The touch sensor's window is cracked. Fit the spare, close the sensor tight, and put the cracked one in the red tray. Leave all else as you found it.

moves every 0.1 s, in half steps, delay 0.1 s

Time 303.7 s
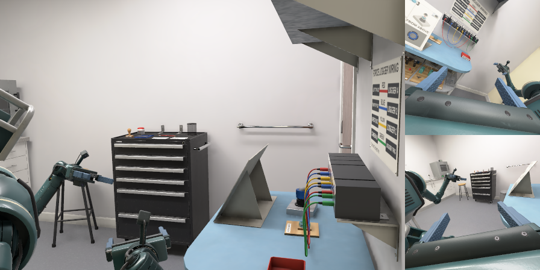C507 R455589459476507597596489525110e415624370 L403581574584507447453463420110e313633577

hold
R500496500 L500496500
R500488500e500488500 L500488500e500488500
R500476500e500474500 L500476500e500476500
R500466500e500464500 L500464500e500464500
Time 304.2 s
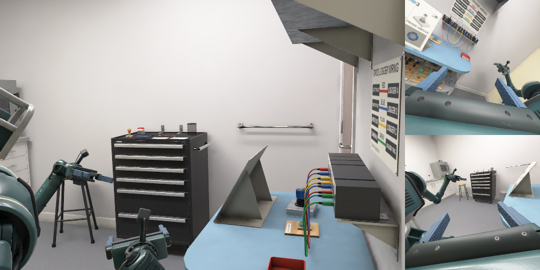C507 R455585459476507597596489525110e415621370 L403577574584507447453463420110e313630577

R500456500e503458499 L500456500e501458503
R500448500e504454501 L500448500e501452506
R500448500e503454499 L500450500e502452504
R500456500e500456500 L500456500e500456500
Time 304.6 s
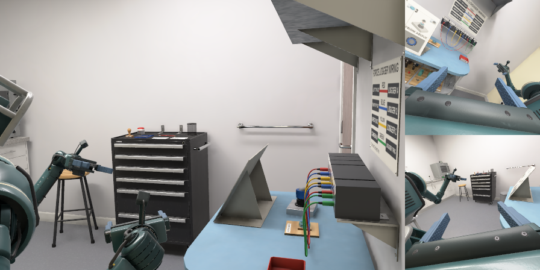C507 R455576459476507597596489525110e416612370 L403568574584507447453463420110e314621578

R500458500e498458499 L500460500e498458499
R500458500e500458500 L500458500e500458500
R500456500e500458500 L500456500e502458501
R500460500e499460502 L500460500e501460498
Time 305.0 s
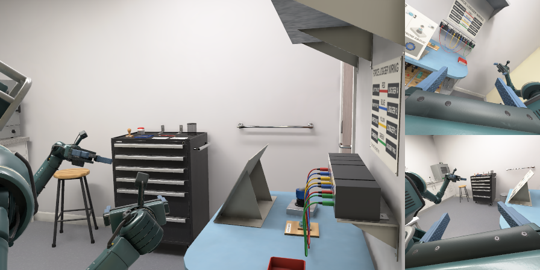C507 R455567459476507597596489525110e416603370 L403559574584507447453463420110e314612578

R500460500e499460502 L500460500e499460497
R500458500e500458500 L500458500e498458499
R500460500e500458500 L500458500e500458500
R500458500e500456500 L500456500e500458500
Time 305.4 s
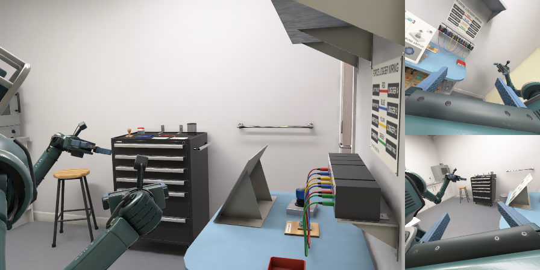C507 R455558459476507597596489525110e416594370 L403550574584507447453463420110e314603578

R500458500e500456500 L500458500e500458500
R500458500e500458500 L500458500e498458499
R500460500e500460500 L500460500e498460499
R500460500e500460500 L500460500e498460499
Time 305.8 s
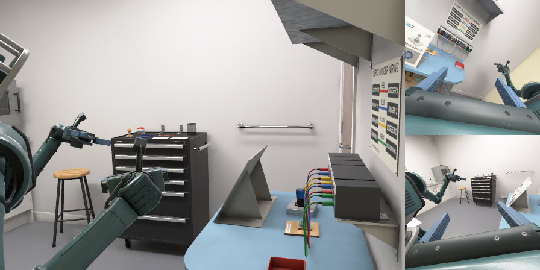C507 R455548459476507597596489525110e416585370 L403540574585507447453463420110e314594578

R500466500e497462501 L500468500e499464494
R500476500e494470501 L500478500e498472492
L500490500e499486494
hold
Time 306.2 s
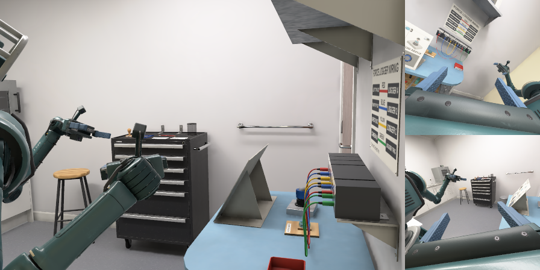C507 R455544459476507597596489525110e415579370 L403536574584507447453463420110e313588576

hold
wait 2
L500498500
hold
R501500503499500502500
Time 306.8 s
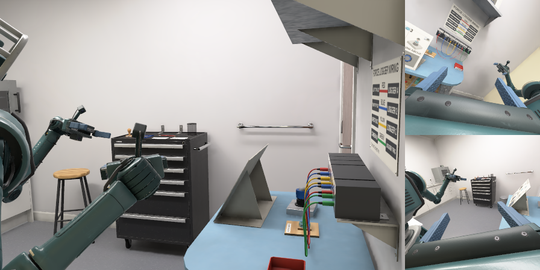C507 R455544459476507597596489525110e415579370 L403536574584507447453463420110e313588577

R500500507497498505500e508498503
R499502512496496509500e513500506
R499502516494496513500e518498510
R499502519491496513500e520496509
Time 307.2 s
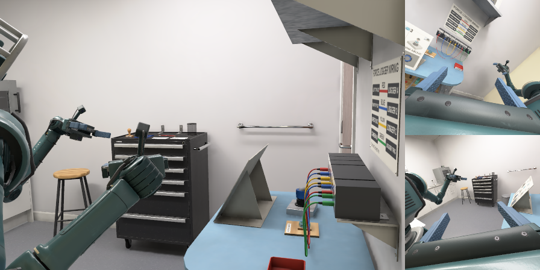C507 R455544461473509596596496527110e417578371 L403536574584507447453463420110e313588577

R499502523489496517500e525494510
R499504526487496520500e528494512
R498506528484496520500e532492514
R499506530482496524500e535490516
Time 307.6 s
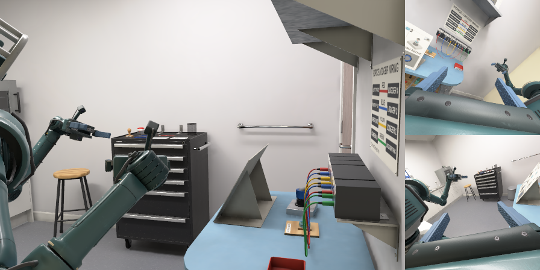C507 R455545466468514594595511530110e423577374 L403536574585507447453463420110e313588577

R499506533479496524500e538486516
R498508535475496526500e539482517
R498510535472500527500e539478517
R499512533469502527500e539476517
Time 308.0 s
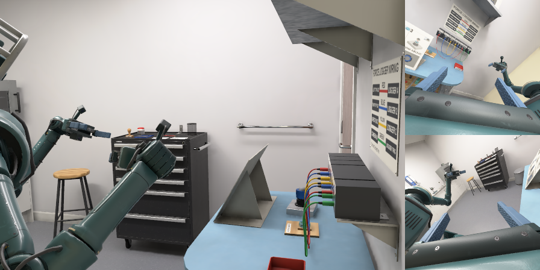C507 R455547474463524590590535528110e432573378 L403536574585507447453463420110e313588577

R501512530466504528500e540472515
R504514529463508530500e540466515
R505516528459512528500
R510518524458516527500
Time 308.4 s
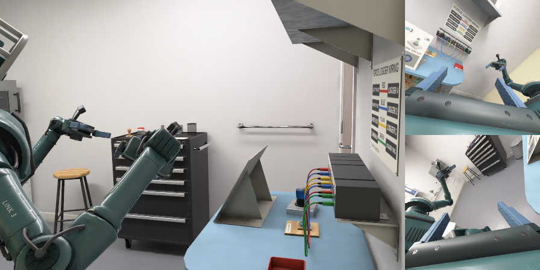C507 R455551481461542582579560507110e440566381 L403536574585507447453463420110e313588577

R515520517456522526500e534456511
R520520513456528526500e530452509
R524520507456532526500e525452505
R529520500455538523500e522448503
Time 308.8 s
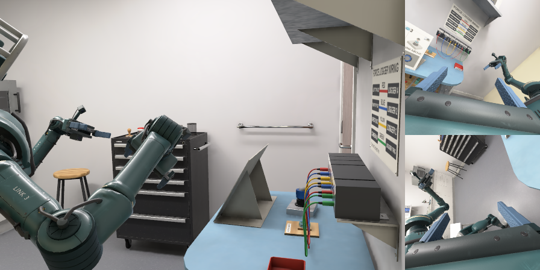C507 R459554483466558574567570476110e447557383 L403536574585507447453463420110e313588577

R535520495455544523500e518444498
R541518486457548521500e516444498
R546516478460552519500e511448498
R551512472462558517500e506450495
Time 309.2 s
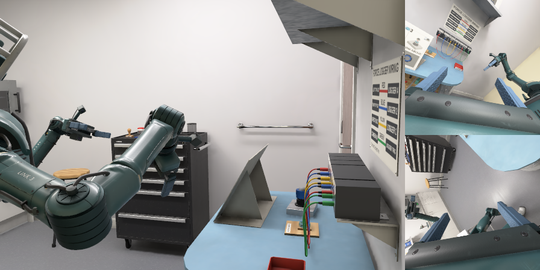C507 R469559480481577560536563431110e450545383 L403536574585507447453463420110e313588577

R552510465465562515500e501452491
R555508458468566515500e497448486
R555506451472566513500e496450488
R556500446476568510500e493460486
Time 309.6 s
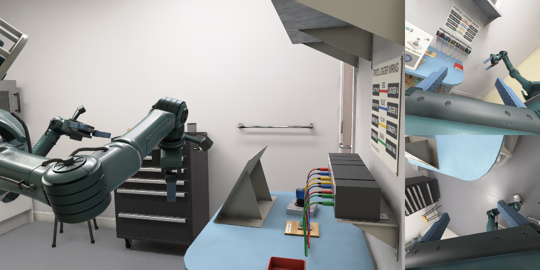C507 R479560472496588548497548412110e450535381 L403536574584507447453463420110e313588577

R555498443480570508500e488462485 Le498496499
R553498439483570508500e485466483
R552496434487570505500e484472482
R548496433491570506500e484474484
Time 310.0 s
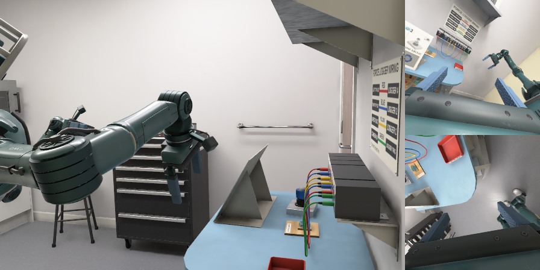C507 R492560457514593533445535424110e447528377 L403536574585507447453463420110e313588577

R543496433494568505500e484478484
R540494433496566502500e482480483
R535494437497562501500e482484483
R532494439499558502500e484490484
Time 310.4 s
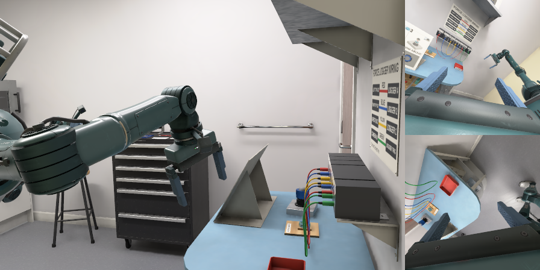C507 R499559445524594522418532453110e443524373 L403536574584507447453463420110e313588577

R528496441499554502500e484492484
R524498444500552500500e484494484
R519498450503546499500e486492488
R516498455503542499500e488496489
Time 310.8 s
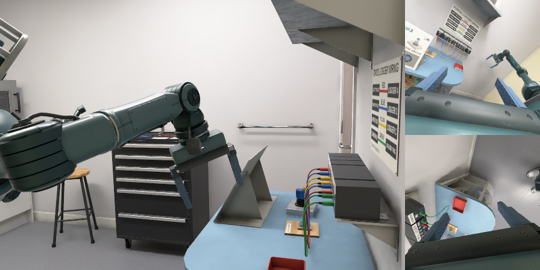C507 R505558432531594512406532490110e440522370 L403536574584507447453463420110e313588577

R514498459503536499500e490500490
R510500463503532499500e491502492
R509500470503528499500e491500492
R507500476503524499500e495496497
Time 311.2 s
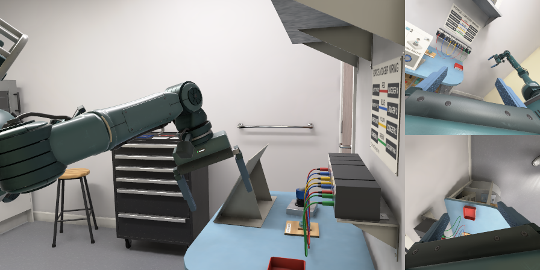C507 R507558426533594507406532511110e438522368 L403536574584507447453463420110e313588577

R506500480500518500500
R505500486500512500500
R502502494500506500500
R499502497
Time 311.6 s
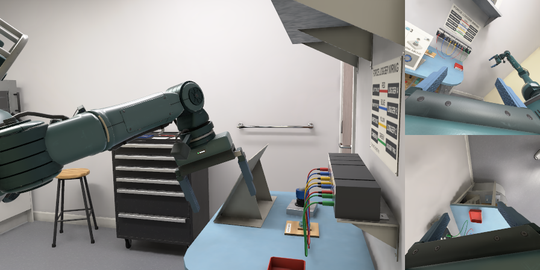C507 R508558422534594505408532520110e437522368 L403536574584507447453463420110e313588577

hold
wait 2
B502501500
B506504501
R502500501 B512507501
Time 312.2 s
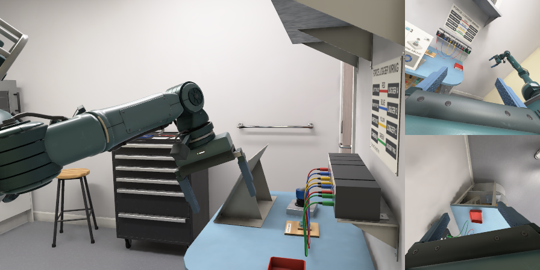C507 R508558423534594505408532520110e438522369 L403536575585507447453464420110e314588578

B519511502
B524514502
B529517503
B534520503
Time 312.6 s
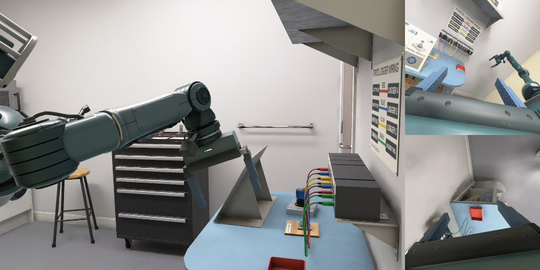C507 R513558432534594505407532520110e444522379 L407536583585507448453463420110e318588587

B539523503
B543526504
B547528505
B551530505
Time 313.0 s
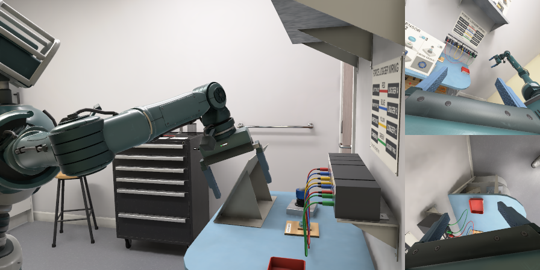C507 R523558452534594505407532519110e455522399 L415536601585507448454463419110e327588605

B554532505
B557534505
B560536506
B562537506
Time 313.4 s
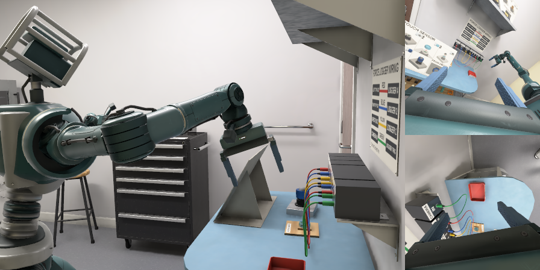C507 R536558478534594506407532517110e469522425 L426536626586507450455463418110e338588630

B562537506
B563538506
B564538506
B564538506
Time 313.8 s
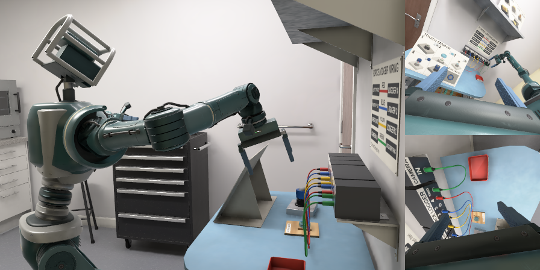C507 R552558513534594506407532515110e485522455 L440536659587507451457463417110e350588657

B564538506
B564538506
B562537506
B559535505
